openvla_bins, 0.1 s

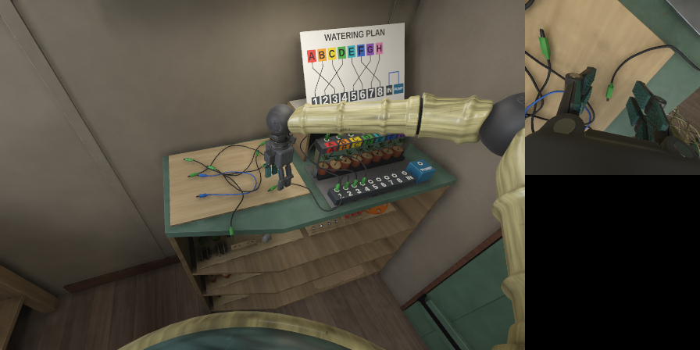R 53 10 825, 0 72 70, 56 58 -60, 63. Base. Camera 1520, 0 -72 -70

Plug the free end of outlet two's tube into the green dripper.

128 131 132 128 125 125 105 128 128 128
